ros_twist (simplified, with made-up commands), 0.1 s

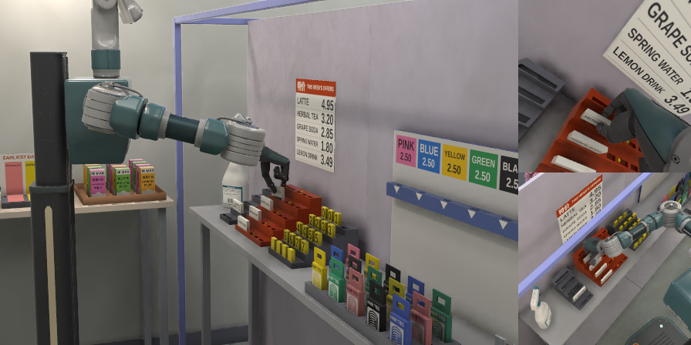R 529 152 126, 12 2 -99, 98 19 12, 0, tips 16 37 124, 16 57 125, 7 45 62, -11 43 56, -22 42 51. Base. Camera 218 -1996 519, 12 98 -16, 99 -12 0

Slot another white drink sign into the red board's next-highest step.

twist: {linear: {x: 0.003, y: 0.005, z: -0.005}, angular: {x: 0.00, y: 0.00, z: 0.00}}
gripper: {position: 0.000}
thumb: {thumb_x: 0.000, thumb_y: 0.000, thumb_z: 0.000}
index: {index_x: 0.000, index_y: 0.000, index_z: 0.000}
middle: {middle_x: 0.000, middle_y: 0.000, middle_z: 0.000}
ring: {ring_x: 0.000, ring_y: 0.000, ring_z: 0.000}
little: {little_x: 0.000, little_y: 0.000, little_z: 0.000}
cmd_vel: {linear: {x: 0.000, y: 0.000}, angular: {z: 0.00}}
